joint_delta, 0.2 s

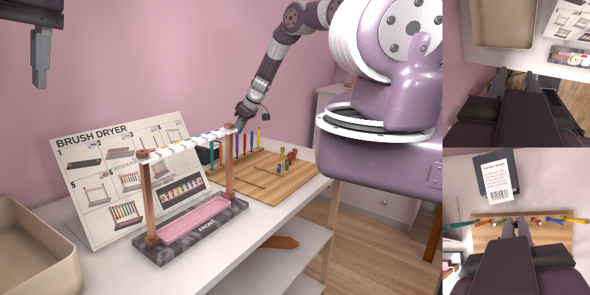R joints 24 69 10 68 -127 -14 105, 607 -386 148, 46 0 -89, 1 -100 0, 13. L joints 29 17 12 92 1 43 -39, 467 411 447, 24 12 -96, -16 -97 -16, 42. Torso joints 876. Base. Camera 18 573 486, 54 -77 -35, -82 -57 -1

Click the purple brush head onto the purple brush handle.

R501500499503498497502488 L499501499499499502502500 B500500500
